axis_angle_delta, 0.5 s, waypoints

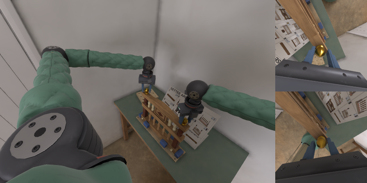R 567 188 335, 0 0 -100, 84 -54 0, 40. L 607 518 334, 0 0 -100, -65 76 0, 39. Base. Camera 121 72 839, 53 59 -62, 74 -67 0

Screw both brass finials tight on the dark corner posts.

right position: 0.1 0.0 0.0; rotation: 0.01 0.01 1.00 2.5; gripper: 0.0
left position: 0.0 0.0 0.0; rotation: -0.06 -0.07 -1.00 0.1; gripper: 0.0
base: 0.0 0.0 0.0
